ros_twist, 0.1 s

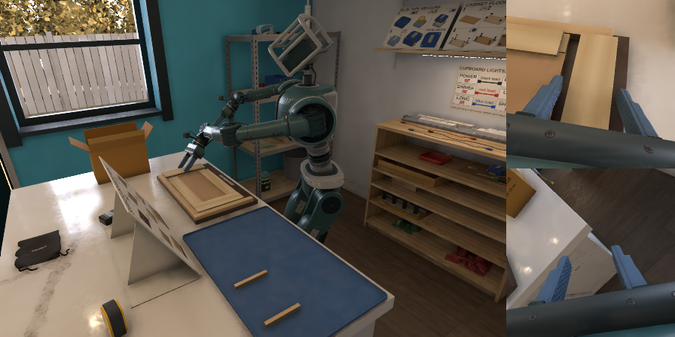R 468 -431 130, 71 19 -67, 0 -96 -27, 54. L 591 -4 46, 55 45 -70, 49 -86 -17, 72. Base. Camera 297 1361 626, -2 -92 -40, -100 3 -3

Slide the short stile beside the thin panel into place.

right_twist: {linear: {x: 0.000, y: 0.000, z: 0.000}, angular: {x: 0.00, y: 0.00, z: 0.00}}
right_gripper: {position: 0.054}
left_twist: {linear: {x: -0.016, y: 0.034, z: 0.005}, angular: {x: 0.19, y: 0.10, z: 0.00}}
left_gripper: {position: 0.075}
cmd_vel: {linear: {x: 0.000, y: 0.000}, angular: {z: 0.00}}
